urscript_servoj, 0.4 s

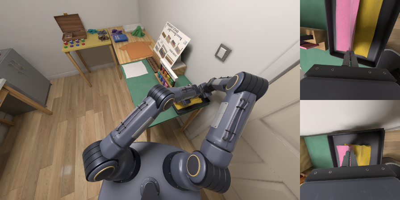R joints 11 52 -17 74 7 29 37, 632 -379 65, 37 2 -93, -84 -42 -34, 2. L joints -47 84 -7 49 -31 59 -2, 539 -194 66, 31 15 -94, -84 -42 -34, 2. Torso joints 555. Base. Head 5 55. Camera 46 4 758, 57 5 -82, 9 -100 0
servoj([0.1898, 0.9145, -0.2919, 1.2843, 0.1284, 0.4976, 0.6495]) # right
rq_move(250) # right
servoj([-0.8192, 1.4646, -0.1284, 0.8528, -0.5328, 1.0287, -0.0421]) # left
rq_move(250) # left
set_torso([0.555])
set_base([0.000, 0.000, 0.0000])
set_head([0.0886, 0.9591])

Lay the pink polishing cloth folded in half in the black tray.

servoj([0.2560, 0.9093, -0.2550, 1.3605, 0.1359, 0.4148, 0.5871]) # right
rq_move(255) # right
servoj([-0.8590, 1.4970, -0.1346, 0.8940, -0.5340, 0.9840, 0.0253]) # left
rq_move(253) # left
set_base([0.000, 0.000, 0.0002])
set_head([0.0891, 0.9579])
